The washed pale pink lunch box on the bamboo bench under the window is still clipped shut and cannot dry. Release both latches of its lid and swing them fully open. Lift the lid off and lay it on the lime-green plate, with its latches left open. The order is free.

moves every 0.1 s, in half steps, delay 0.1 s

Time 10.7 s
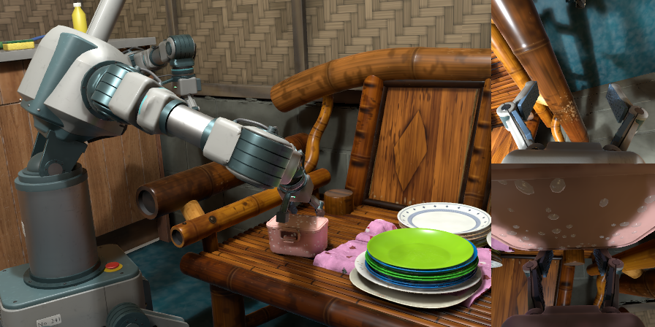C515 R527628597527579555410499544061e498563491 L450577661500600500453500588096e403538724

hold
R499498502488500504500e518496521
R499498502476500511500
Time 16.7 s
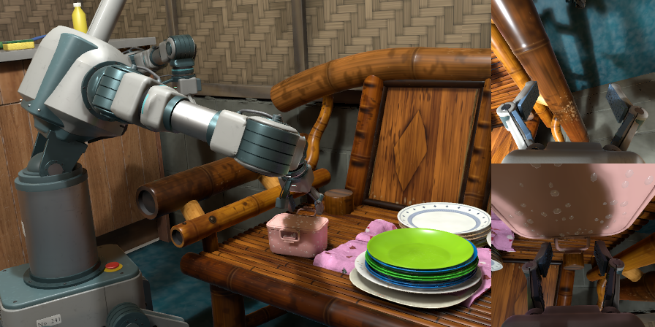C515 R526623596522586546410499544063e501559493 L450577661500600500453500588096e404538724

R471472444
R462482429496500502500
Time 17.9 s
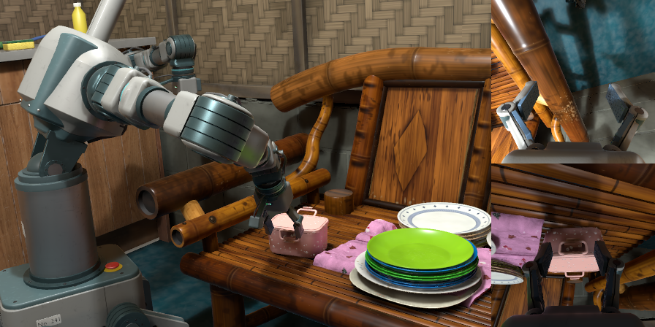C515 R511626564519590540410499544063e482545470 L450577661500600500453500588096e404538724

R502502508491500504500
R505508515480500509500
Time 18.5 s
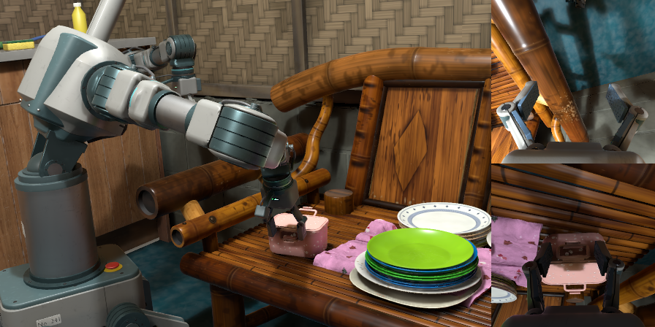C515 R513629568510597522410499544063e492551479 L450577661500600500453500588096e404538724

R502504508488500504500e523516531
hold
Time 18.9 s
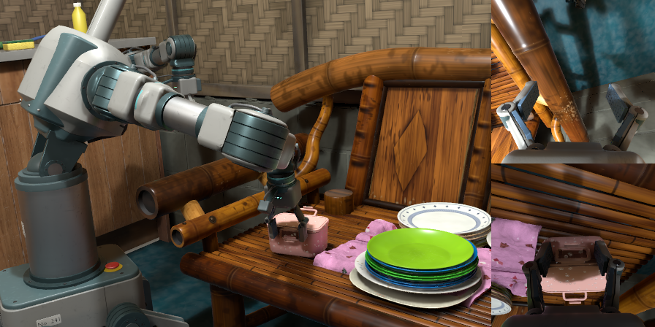C515 R513631570507599515410500544063e496554485 L450577661500600500453500588096e404538724

R498496499500500500490
R500496500500500500490
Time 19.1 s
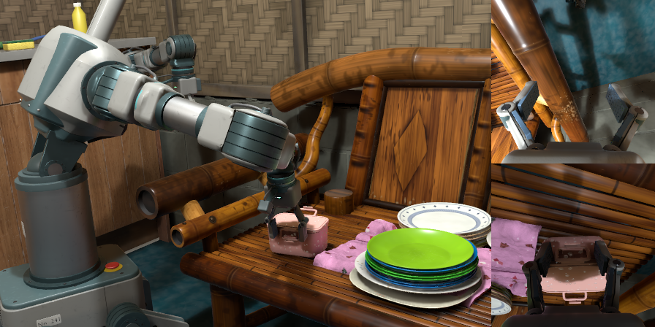C515 R513631570507599515410499544061e496554485 L450577661500600500453500588096e404538724

R499496502500500500488
hold
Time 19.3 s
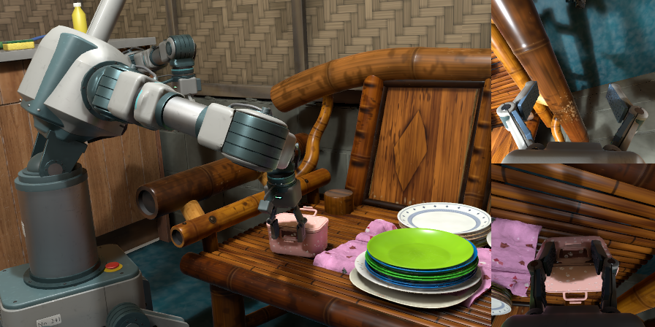C515 R513630570507599515410499544053e496554485 L450577661500600500453500588096e404538724

hold
hold
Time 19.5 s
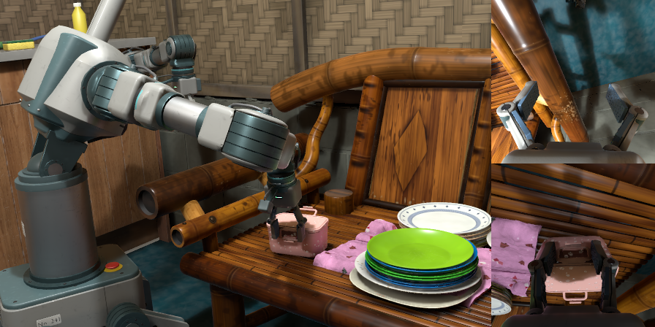C515 R513630570507599515410499544052e497554485 L450577661500600500453500588096e404538724

hold
R498496499491500504500
R498496499480500509500
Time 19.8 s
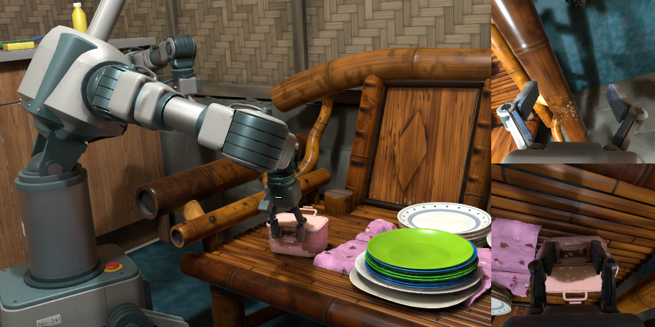C515 R513630570506599514410500544052e497554485 L450577661500600500453500588096e404538724

R498496499473500513500
R497498498469500516500
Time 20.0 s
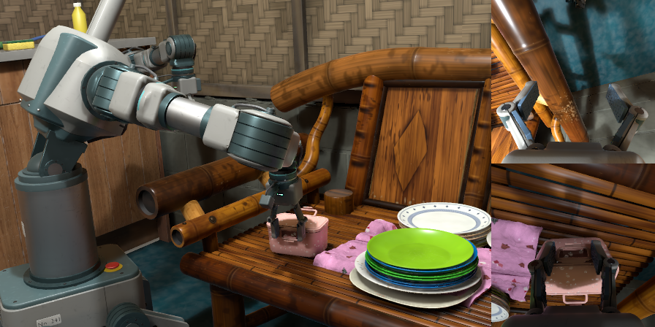C515 R513630570503600506410500544052e499555488 L450577661500600500453500588096e404538724

R496498495466500516500
R497496498467500515500
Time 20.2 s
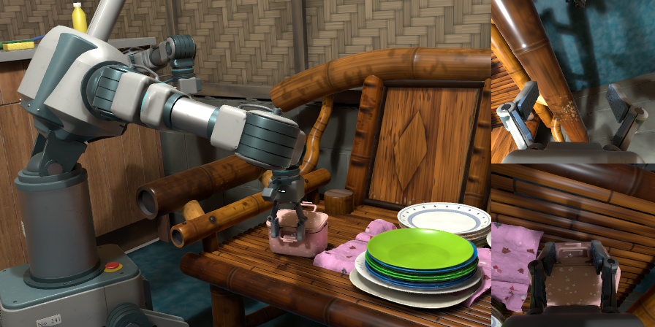C515 R513630569496600494410499544052e502556493 L450577661500600500453500588096e404538724

R498494499470500514500
R498494499470500514500
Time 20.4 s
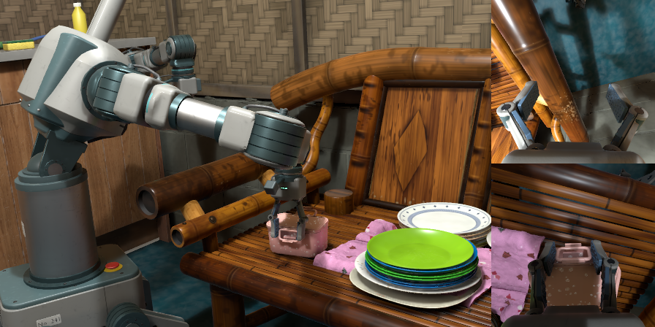C515 R513630569491598482410500544052e505558499 L450577661500600500453500588096e404538724

R498494499470500514500
R498496499470500514500
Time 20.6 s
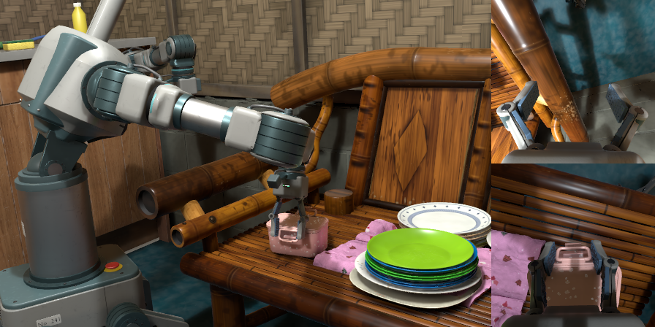C515 R513629569486595472410500544052e508559505 L450577661500600500453500588096e404538724

R497496501469500516500e521506565
R497494501470500514500e521496565
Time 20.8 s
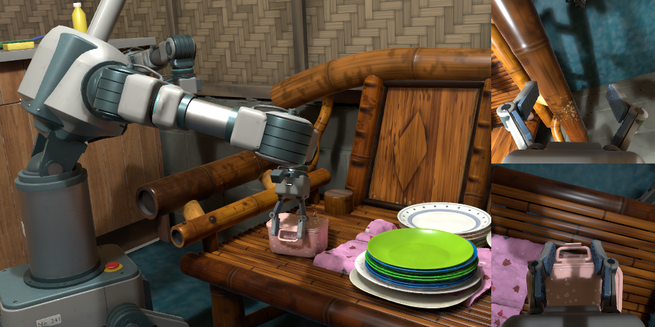C515 R513629569480590461410499544052e510560511 L450577661500600500453500588096e404538724

R497496501473500513500e518492561
R498496499476500511510e514492553
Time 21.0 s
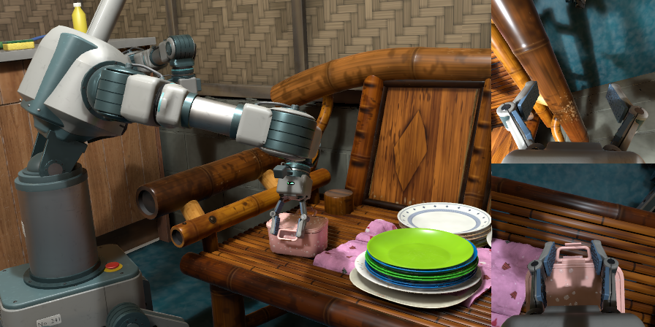C515 R513629569476584451410500544052e512559518 L450577661500600500453500588096e404538724

R498498499487500506509
R498498499496500502500
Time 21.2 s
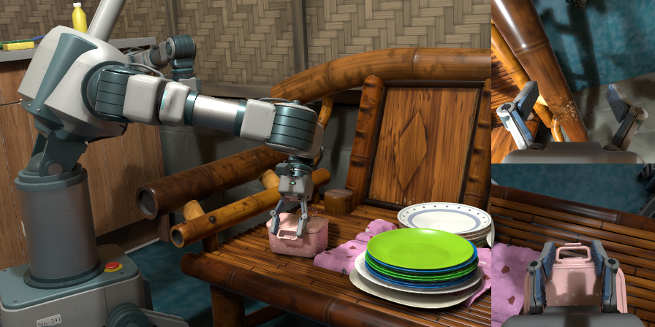C515 R513629569473579445410500544059e514558523 L450577661500600500453500588096e404538724

hold
hold
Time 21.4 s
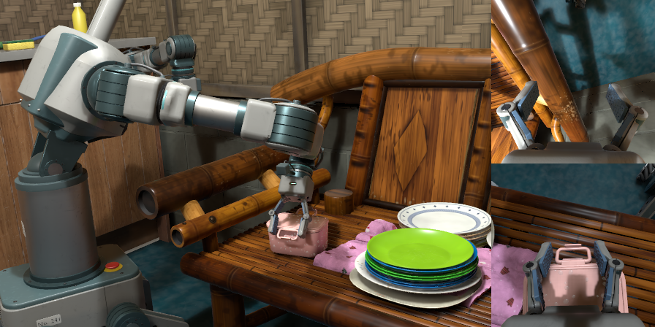C515 R513629569472578444410500544062e514558524 L450577661500600500453500588096e404538724

hold
R498498499511500493500e500486488
R498496499524500489500
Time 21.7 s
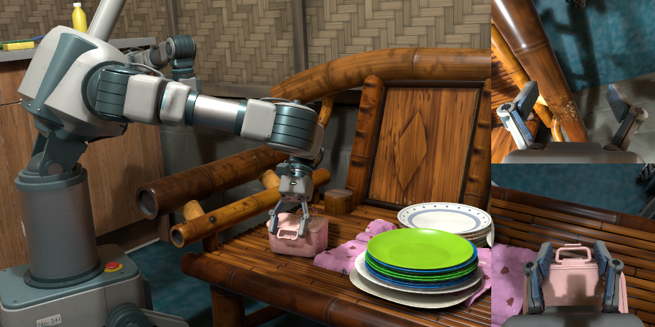C515 R513629569473579445410500544062e514558524 L450577661500600500453500588096e404538724

R498496499530500486500
R498498499533500485500
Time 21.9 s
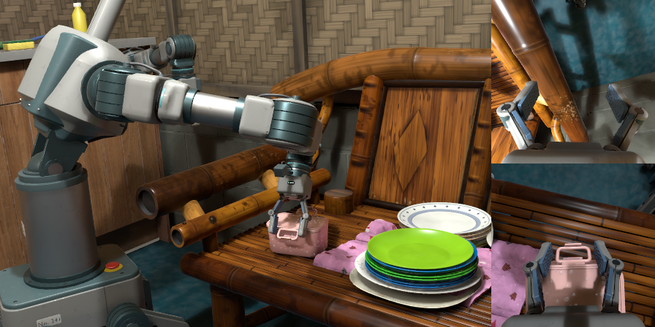C515 R513628569477586454410500544062e514555520 L450577661500600500453500588096e403538724

R498498499534500484500
R498496499534500484500
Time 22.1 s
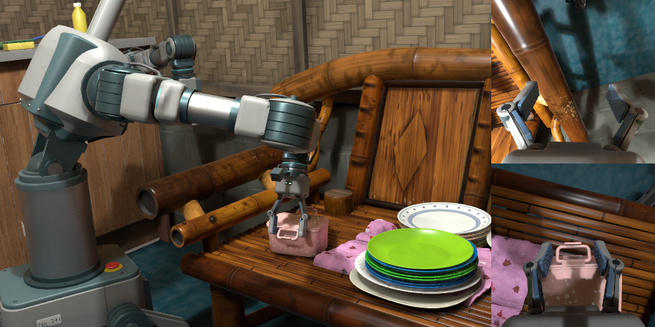C515 R513629569482592465410500544062e512554513 L450577661500600500453500588096e403538724

R498496499534500484500
R498498499534502484500
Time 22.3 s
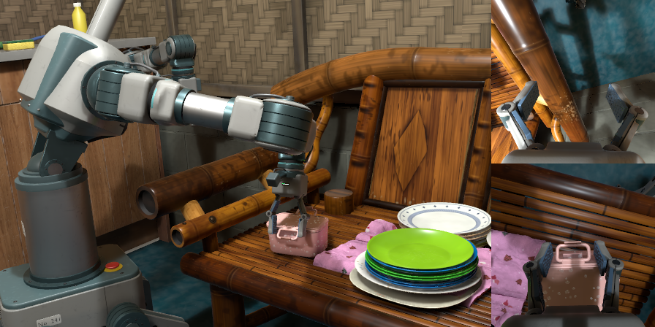C515 R513628569489597477410500544062e510553506 L450577661500600500453500588096e403538724

R498498499534502484500
R498498499531500484500
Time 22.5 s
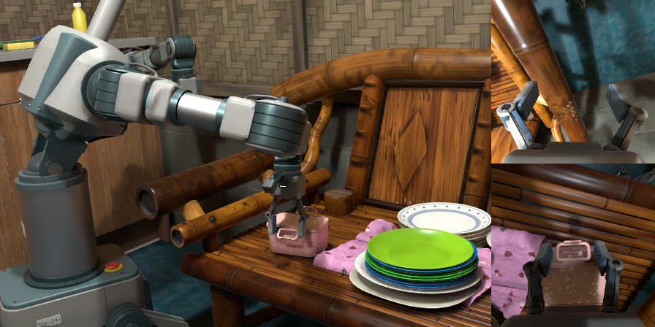C515 R513628569495599490410500545062e506553499 L450577661500600500453500588096e403538724

R500498500532500483500
R498498499534500484500
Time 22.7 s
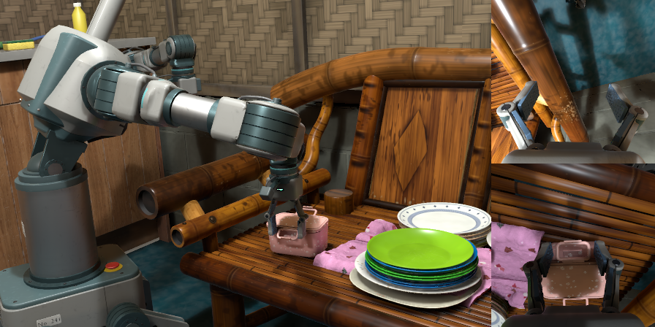C515 R513629569501600502410500544062e502552492 L450577661500600500453500588096e403538724

R498498499534500484500
R498500499534500484500
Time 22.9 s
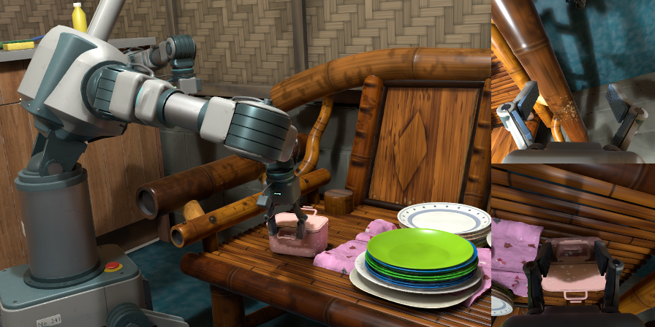C515 R513629569508599515410500544062e498551486 L450577661500600500453500588096e403538724

R498500499531500484500
R498500499526500488500
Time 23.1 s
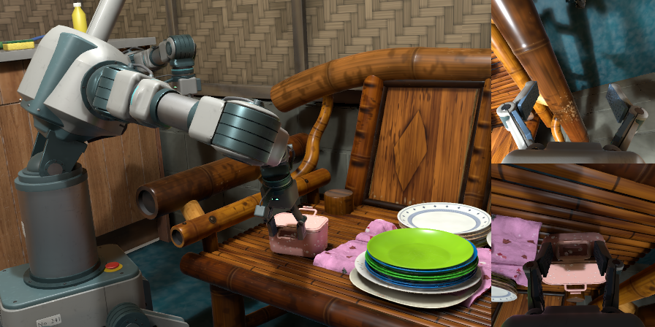C515 R513629569514595527410500545062e493550480 L450577661500600500453500588096e403538724

R498498499516500493500
hold
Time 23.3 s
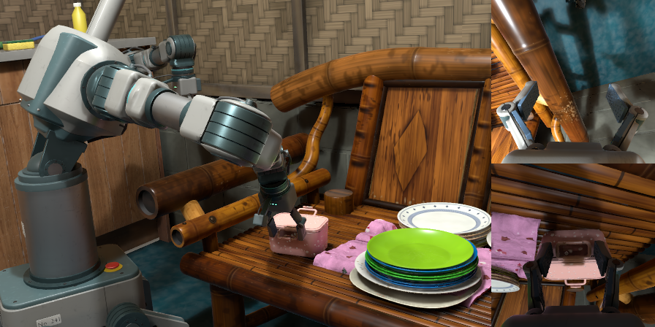C515 R513629569517592535410500545062e489549476 L450577661500600500453500588096e403538724

hold
R497498501500500500487
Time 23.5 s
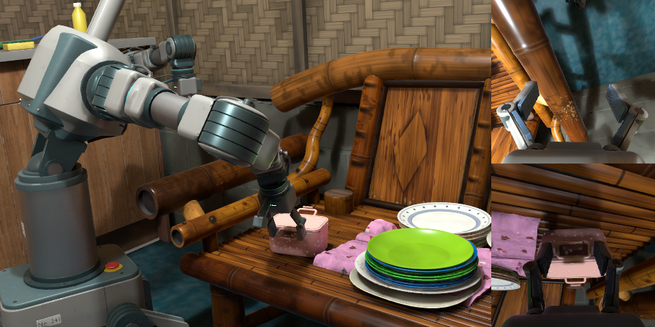C515 R513629569518591536410500544062e488548476 L450577661500600500453500588096e403538724

hold
hold
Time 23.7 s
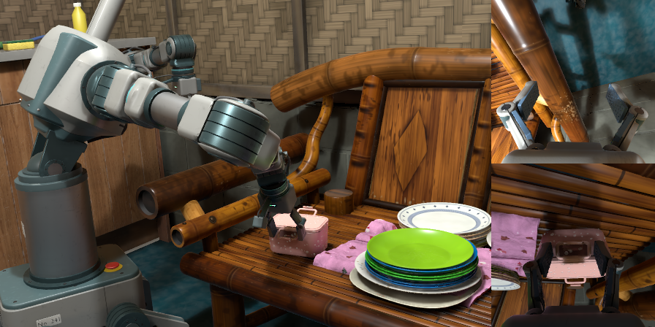C515 R512629569518591537410500545059e488548476 L450577661500600500453500588096e403538724

R500496500
hold
R500496500500500500494
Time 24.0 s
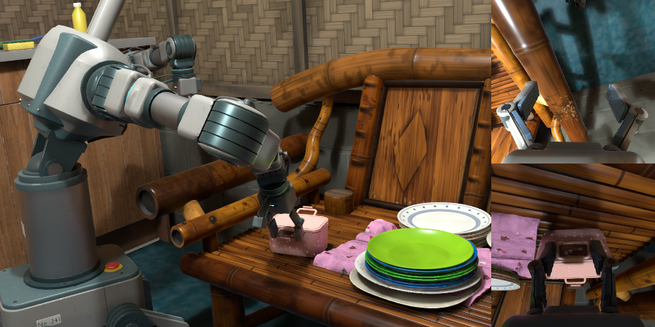C515 R512629569518591537410499544053e488548476 L450577661500600500453500588096e403538724

hold
hold
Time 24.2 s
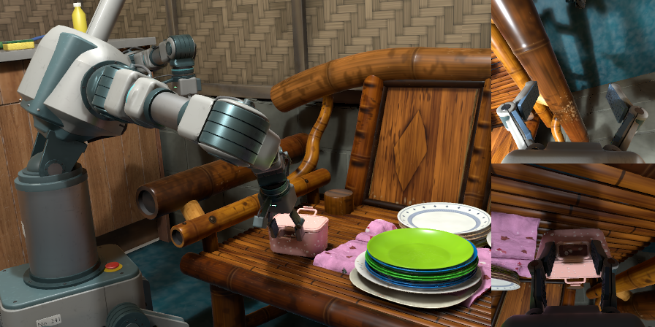C515 R513629569518591537410499544053e488548476 L450577661500600500453500588096e403538724

R497496501488500504500
R497494501475500510500
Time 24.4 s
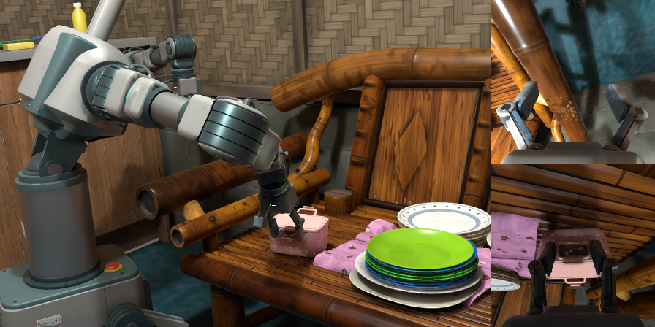C515 R513629569518591537410499544053e488548476 L450577661500600500453500588096e403538724

R499492502467500515500e547508549
R499492502466500516500e551506558
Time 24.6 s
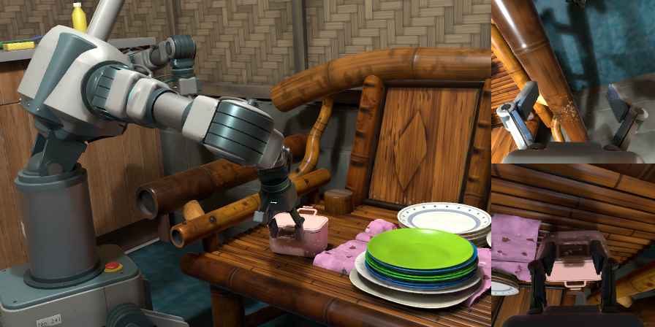C515 R512629569514595528410500544053e491549479 L450577661500600500453500588096e403538724

R499492502465500518500
R499492502465500518500
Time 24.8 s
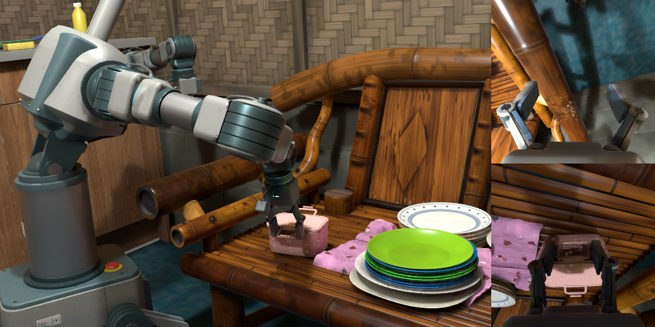C515 R513628569508598516410500544053e496550484 L450577661500600500453500588096e404538724

R499494502463500517500
R498494503463500517500
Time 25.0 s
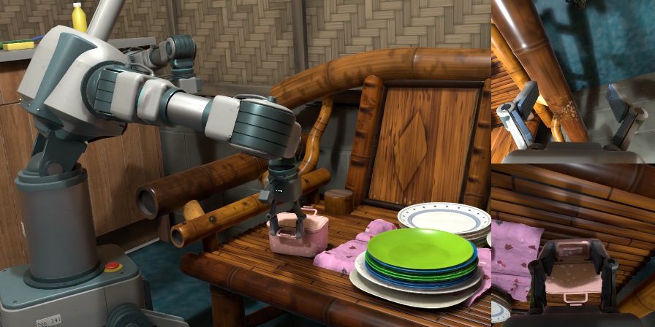C515 R513628569501600503410499545053e501551490 L450577661500600500453500588096e404538724

R498494503466500516500
R499494502466500516500
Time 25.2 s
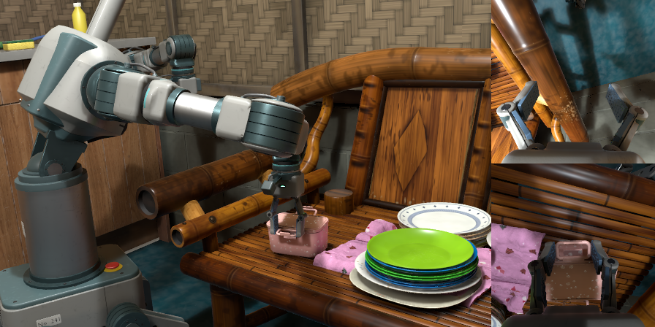C515 R513627569494599489410500545053e506552498 L450577661500600500453500588096e404538724

R499494502465500518500
R499494502465500518500
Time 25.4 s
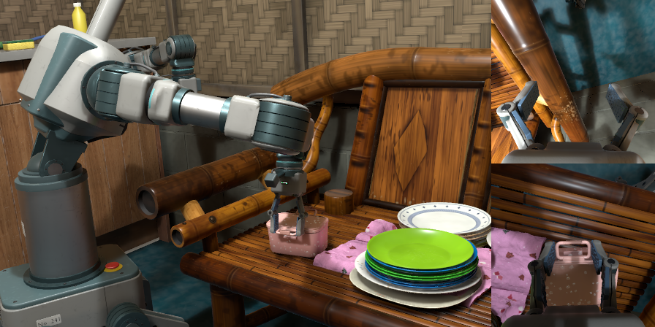C515 R513627569488597477411500545053e509553504 L450577661500600500453500588096e404538724

R499494502466500516500e523508576
R498496503466500516500
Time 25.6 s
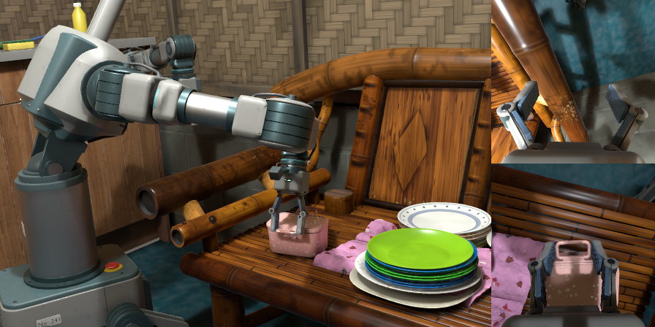C515 R513627569481592464411499545053e512554512 L450577661500600500453500588096e404538724

R500496504469500516500e517504574
R499496502473500513510e514496568
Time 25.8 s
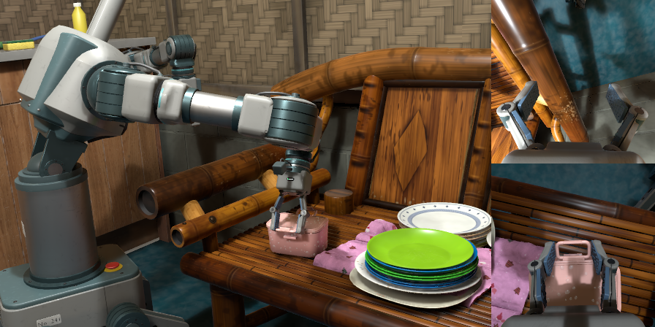C515 R513626570476585453411500545053e514554519 L450577661500600500453500588096e404538724

R500496500483500508500
hold
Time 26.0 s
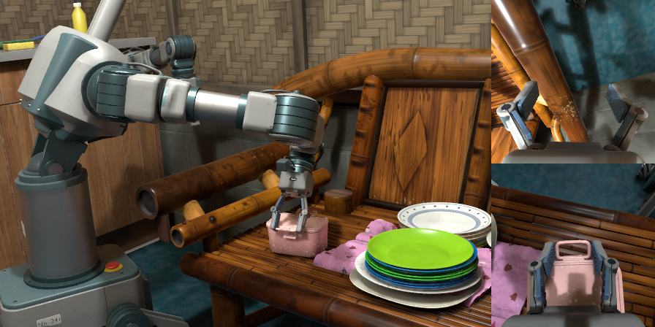C515 R513626570471578444411500545056e516554526 L450577661500600500453500588096e404538724

hold
hold
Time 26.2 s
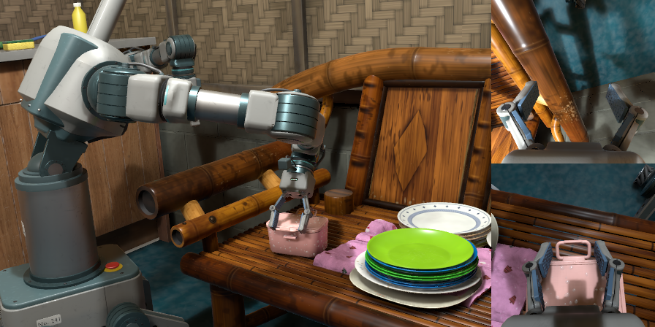C515 R513626570470576442411500545063e516553528 L450577661500600500453500588096e404538724

hold
R498498499510500495500
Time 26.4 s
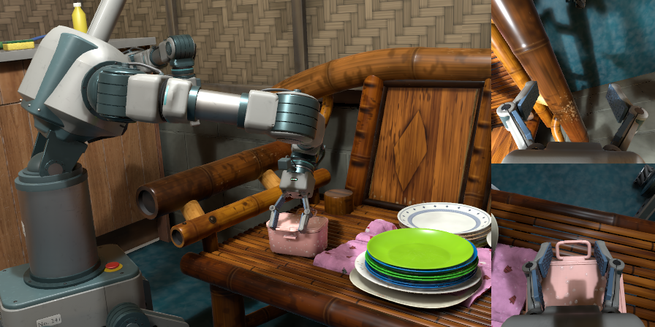C515 R513626570470576442411500545063e516553528 L450577661500600500453500588096e404538724

R498498499521500489500
R498498499527500487500
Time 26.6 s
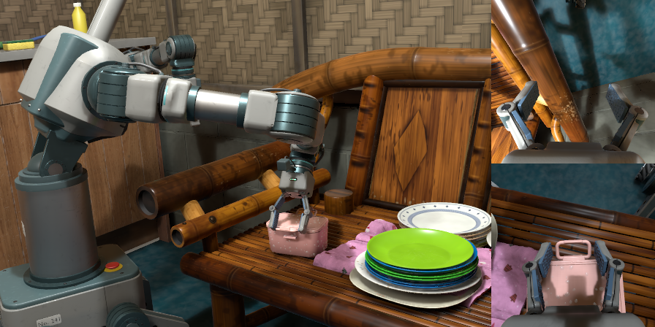C515 R513626570473580446411500545063e516553526 L450577661500600500453500588096e404538724

R500500500531500484500
R499500502531500484500
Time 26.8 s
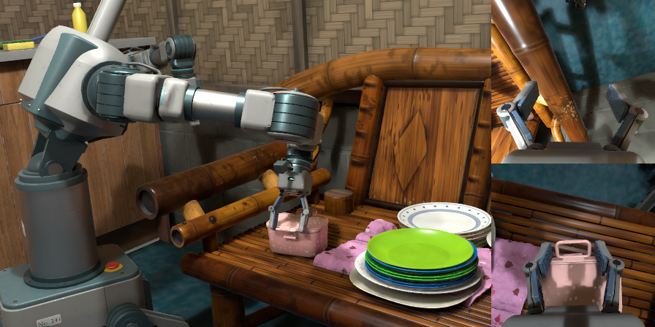C515 R513626570477587455411500545063e515552520 L450577661500600500453500588096e404538724

R498500499531500484500
R498500499531500484500
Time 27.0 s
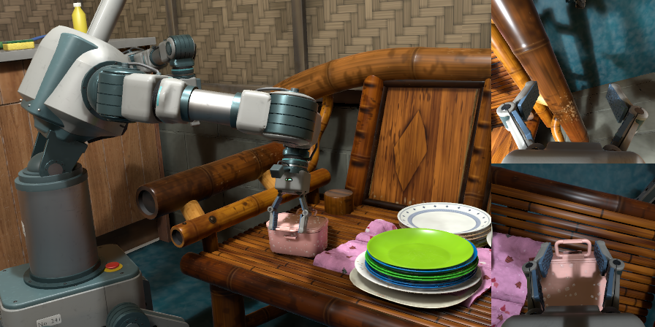C515 R513627570483592466411500545063e513551514 L450577661500600500453500588096e404538724

R498500499531500484500
R499500502531500484500e478492448
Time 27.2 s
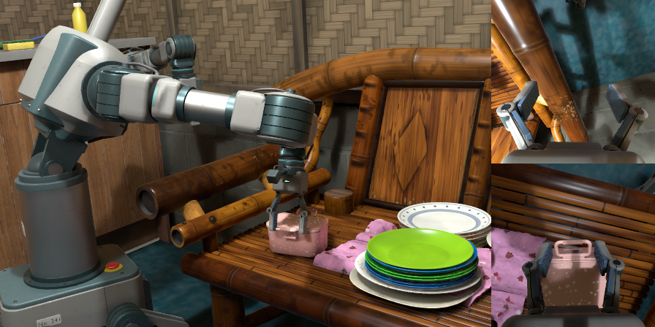C515 R513627570489597477411500545063e511551507 L450577661500600500453500588096e404538724

R499500502530500486500
R499498502526500488500
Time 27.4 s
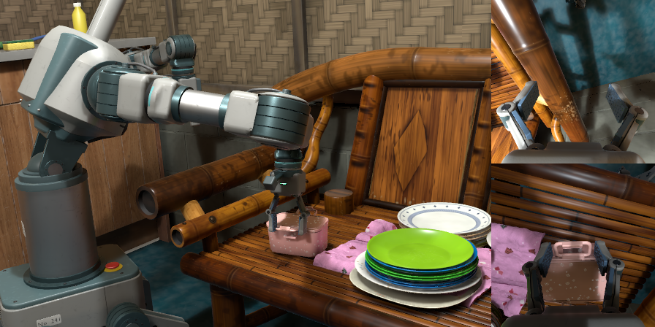C515 R513627570495599489410500545063e508550501 L450577661500600500453500588096e404538724

R499498502520500491500
R501496503510500495500
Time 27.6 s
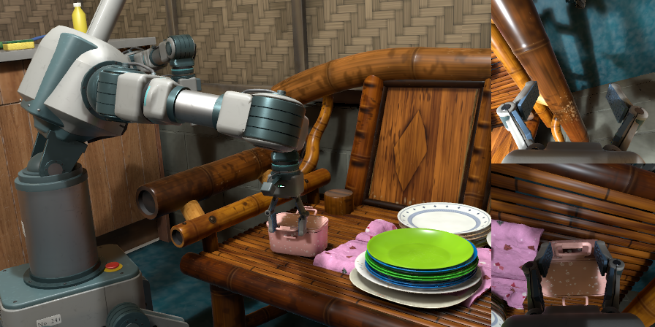C515 R513628571499600498410500545063e505549496 L450577661500600500453500588096e403538724

hold
hold
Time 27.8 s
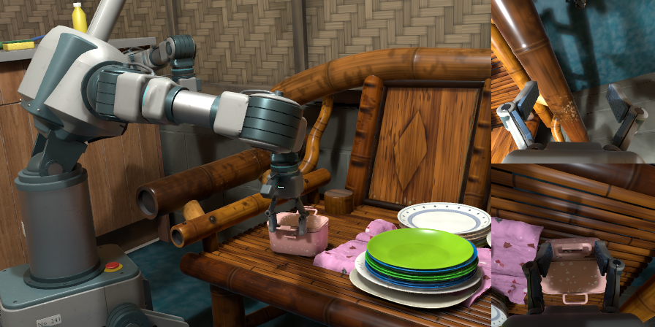C515 R513627571500600501411500545063e504549494 L450577661500600500453500588096e404538724

R498498499500500500490
R498498499500500500490
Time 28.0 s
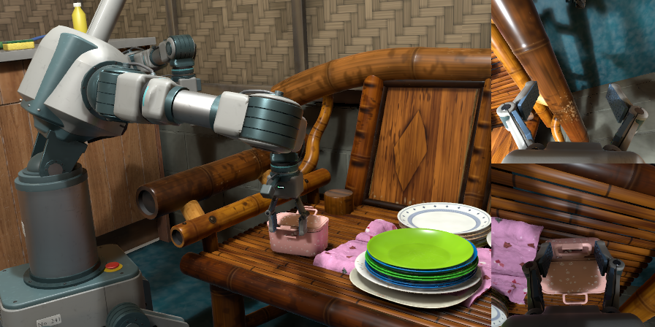C515 R513627571500600501411500545063e504549494 L450577661500600500453500588096e404538724

R498496499500500500490
hold
hold
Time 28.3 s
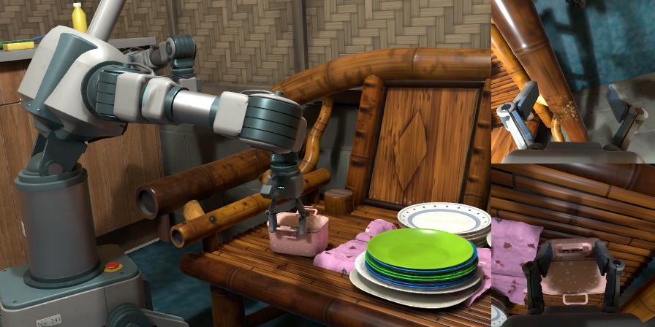C515 R513627571500600501411500545063e504549493 L450577661500600500453500588096e404538724

hold
hold
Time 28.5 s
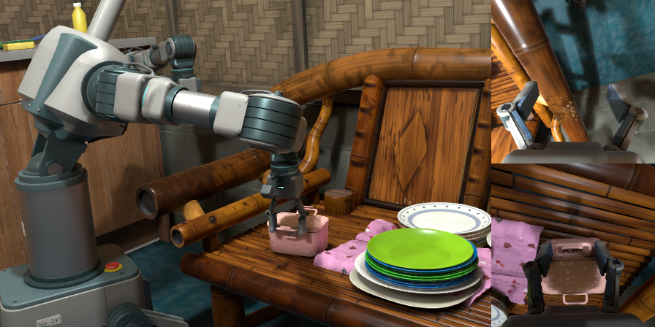C515 R513627571500600501411500545058e504549493 L450577661500600500453500588096e404538724

R499498502500500500491
hold
